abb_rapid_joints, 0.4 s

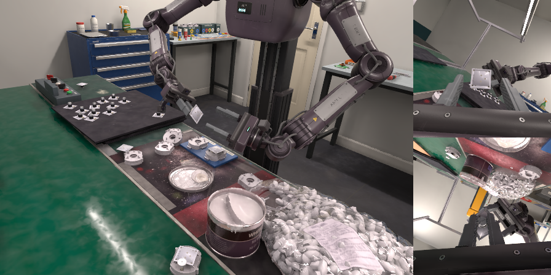R joints 39 47 -81 98 -3 14 15, 472 24 193, 33 91 -26, -86 17 -48, 16. L joints 14 47 -57 79 5 63 -109, 461 114 200, 32 -91 26, -87 -17 47, 61. Torso joints 832. Base. Camera 1128 623 557, -70 -56 -45, -65 76 5
T_ROB_R: MoveAbsJ [38.6,46.9,-80.6,98.1,-3.3,14.4,15.4], vmax, fine, tool0;
T_ROB_R: g_MoveTo 15.9;
T_ROB_L: MoveAbsJ [14.1,47.1,-56.7,78.7,5.3,63.1,-109.0], vmax, fine, tool0;
T_ROB_L: g_MoveTo 60.8;
Set_torso [831.6];
Set_base [0.0,0.0,0.0];

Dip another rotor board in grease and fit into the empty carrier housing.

T_ROB_R: g_MoveTo 6.2;
T_ROB_L: MoveAbsJ [16.9,42.5,-59.0,78.2,4.7,59.2,-110.3], vmax, fine, tool0;
